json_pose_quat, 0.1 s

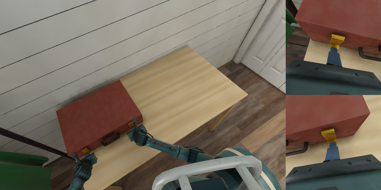R 510 11 72, 63 2 -78, 2 -100 0, 0. L 504 334 71, 63 2 -78, 3 -100 0, 0. Base. Camera 144 47 1006, 51 -19 -84, -48 -87 -9
{"right": {"position": [0.510, 0.011, 0.072], "rotation": [0.004, -0.943, -0.011, -0.332], "gripper": 0.000}, "left": {"position": [0.504, 0.334, 0.071], "rotation": [0.005, -0.943, -0.012, -0.333], "gripper": 0.000}, "base": [0.000, 0.000, 0.000]}

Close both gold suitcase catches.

{"right": {"position": [0.518, 0.012, 0.062], "rotation": [0.004, -0.945, -0.012, -0.328], "gripper": 0.002}, "left": {"position": [0.509, 0.334, 0.062], "rotation": [0.004, -0.945, -0.012, -0.327], "gripper": 0.001}}
